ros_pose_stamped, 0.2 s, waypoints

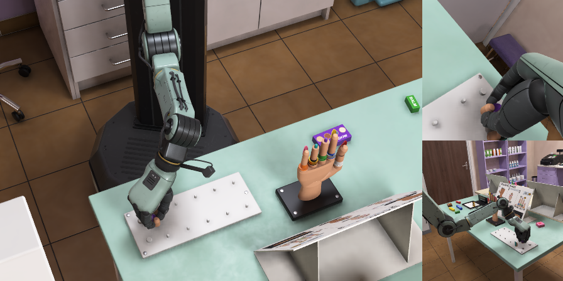R 675 120 44, 0 1 -100, 80 -60 -1, 3, tips 19 40 148, 22 71 150, 9 54 76, -13 52 68. Base. Camera 1562 367 1562, -60 -8 -79, -14 99 1
pose: {position: {x: 0.6746, y: 0.1196, z: 0.0439}, orientation: {x: -0.894, y: -0.448, z: -0.002, w: 0.005}}
gripper: {position: 0.0035}
thumb: {thumb_x: 0.0193, thumb_y: 0.0399, thumb_z: 0.1482}
index: {index_x: 0.0217, index_y: 0.0709, index_z: 0.1499}
middle: {middle_x: 0.0085, middle_y: 0.0540, middle_z: 0.0762}
ring: {ring_x: -0.0134, ring_y: 0.0522, ring_z: 0.0677}
base: {forward: 0.0000, left: 0.0000, turn_left: 0.000}

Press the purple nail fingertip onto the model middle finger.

pose: {position: {x: 0.6754, y: 0.1198, z: 0.0433}, orientation: {x: -0.947, y: -0.320, z: 0.000, w: 0.000}}
gripper: {position: 0.0000}
thumb: {thumb_x: 0.0205, thumb_y: 0.0524, thumb_z: 0.1452}
index: {index_x: 0.0235, index_y: 0.0590, index_z: 0.1459}
middle: {middle_x: 0.0085, middle_y: 0.0536, middle_z: 0.0764}
ring: {ring_x: -0.0134, ring_y: 0.0523, ring_z: 0.0677}
base: {forward: 0.0001, left: 0.0000, turn_left: -0.001}
